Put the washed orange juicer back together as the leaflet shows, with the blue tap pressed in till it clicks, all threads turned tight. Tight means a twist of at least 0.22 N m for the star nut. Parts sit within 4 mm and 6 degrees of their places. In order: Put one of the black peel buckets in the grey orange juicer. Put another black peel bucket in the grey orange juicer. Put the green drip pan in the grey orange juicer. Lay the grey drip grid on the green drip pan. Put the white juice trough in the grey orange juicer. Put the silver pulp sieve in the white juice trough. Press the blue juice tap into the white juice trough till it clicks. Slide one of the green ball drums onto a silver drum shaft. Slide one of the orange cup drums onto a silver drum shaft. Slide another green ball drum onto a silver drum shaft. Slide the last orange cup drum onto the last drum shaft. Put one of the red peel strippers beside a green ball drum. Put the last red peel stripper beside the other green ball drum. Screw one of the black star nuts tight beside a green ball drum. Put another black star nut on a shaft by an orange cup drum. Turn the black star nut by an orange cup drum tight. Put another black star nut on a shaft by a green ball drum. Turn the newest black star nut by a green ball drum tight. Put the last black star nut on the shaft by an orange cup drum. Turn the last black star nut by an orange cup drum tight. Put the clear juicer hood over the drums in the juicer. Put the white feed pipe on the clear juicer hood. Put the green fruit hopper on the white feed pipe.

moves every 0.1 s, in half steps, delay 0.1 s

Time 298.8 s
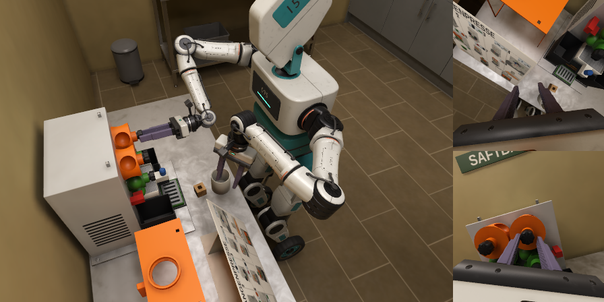C549 R422707454407500463465538586045e461664536 L503720411482598492412488546052e565669362

R502500495 L500500500
hold
hold
R500502500500500500484
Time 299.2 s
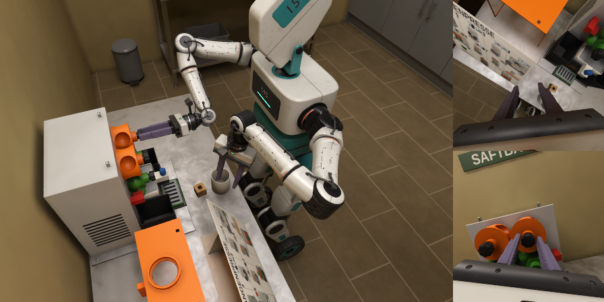C549 R422707454407500464466537586045e461665536 L503720411482598492412488546052e565669362

hold
hold
hold
hold
hold
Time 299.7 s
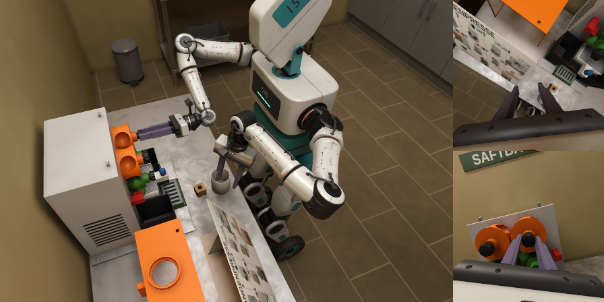C549 R422707454407499463466537586036e461665536 L503720411482598492412488546052e565669362

R499500502501500498492
hold
hold
R499500502461502485500e493524510
R499500502422502470500
